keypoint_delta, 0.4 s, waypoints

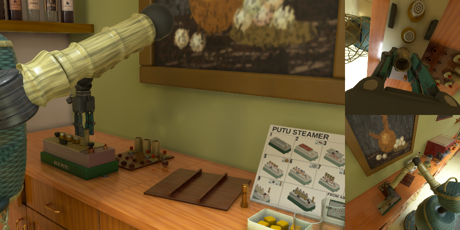R -369 367 1559, -1 100 0, 68 1 74, 36. Base. Camera 536, 0 19 98, 100 -1 0

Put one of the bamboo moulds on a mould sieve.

R500501500492500491508501509 B500500500
